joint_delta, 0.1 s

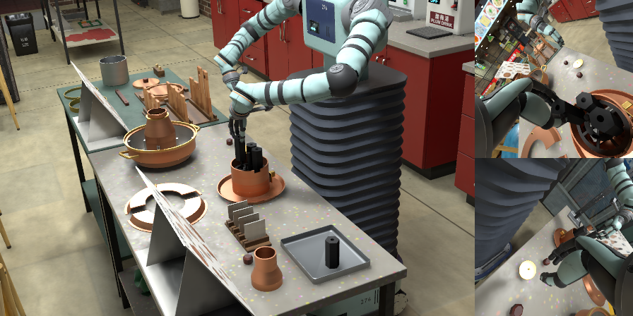R joints 21 57 -43 116 99 -68 -29, 316 -173 900, 0 1 -100, 1 100 1, 27, tips 13 20 104, 18 59 106, 4 59 105. L joints 53 50 -63 90 116 -62 -36, 451 120 939, 0 -3 -100, -2 100 -3, 27, tips 13 -19 105, 18 -59 105, 4 -60 105. Torso joints 354. Base. Camera 1069 1702 1687, -32 -84 -44, -92 39 -7

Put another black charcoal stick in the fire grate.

R500500500500500500500501t500500500i500500500m500500500 L496501499503490507503485t501488497i499508498m500504499 B500500500
